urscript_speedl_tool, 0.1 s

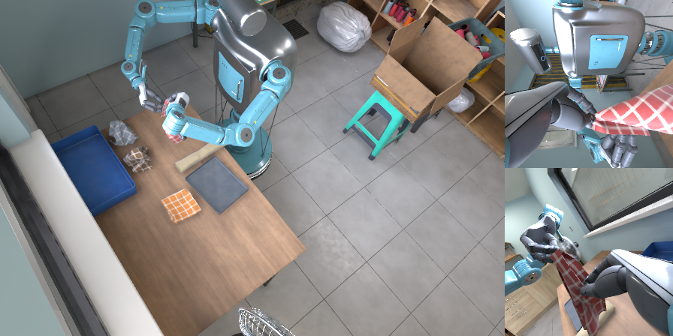R -207 1236 960, 93 26 -25, -25 -3 -97, 0, tips 13 43 125, 17 52 125, 3 50 125. L -169 1153 921, -54 65 53, -55 20 -81, 0, tips 15 -51 122, 23 -60 125, 4 -44 121. Base. Camera 1505, 12 87 48, 99 -13 0

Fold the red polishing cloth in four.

speedl(in_tool([0.030, -0.011, -0.036, -0.28, -0.34, -0.07]), a=5) # right
rq_move(255) # right
set_thumb([0.000, 0.000, 0.000]) # right
set_index([0.000, 0.000, 0.000]) # right
set_middle([0.000, 0.000, 0.000]) # right
speedl(in_tool([0.000, 0.000, 0.000, 0.00, 0.00, 0.00]), a=5) # left
rq_move(255) # left
set_thumb([0.000, 0.000, 0.000]) # left
set_index([0.000, 0.000, 0.000]) # left
set_middle([0.000, 0.000, 0.000]) # left
set_base([0.000, 0.000, 0.00])
